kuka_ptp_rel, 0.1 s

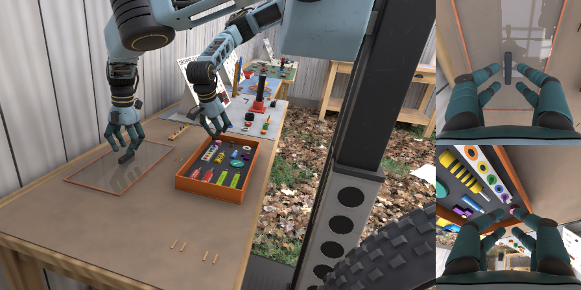R joints 66 20 -109 99 -109 89 -66, 303 -103 80, -18 -35 -92, 89 -45 0, 12, tips 19 -14 131, 19 15 131, -19 13 130, -19 -13 131. L joints 68 16 -104 59 -99 62 -129, 522 104 54, 0 0 -100, -100 -5 0, 26, tips 18 21 131, 19 -21 131, -19 -21 131, -19 21 131. Torso joints 801. Base. Camera 36 707 422, 28 -86 -42, -94 -34 8

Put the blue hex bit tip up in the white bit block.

R: PTP_REL {A1 0.81, A2 1.46, A3 0.43, A4 -1.67, A5 0.35, A6 -0.81, A7 -3.37}
R: GRIP(11.2)
R: SET_middle({middle_x 0.0, middle_y 0.6, middle_z 1.0})
